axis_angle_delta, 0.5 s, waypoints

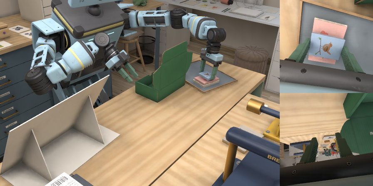R 549 -133 152, 69 24 -68, -32 95 0, 42. L 658 289 57, -4 -13 -99, -98 20 1, 71. Base. Camera 1446 -962 808, -61 60 -52, 70 72 0

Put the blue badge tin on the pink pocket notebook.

right position: 0.0 0.1 0.0; rotation: -0.80 -0.38 0.46 0.2
left position: 0.0 0.0 -0.7; rotation: -0.91 -0.41 0.07 0.2; gripper: 6.7
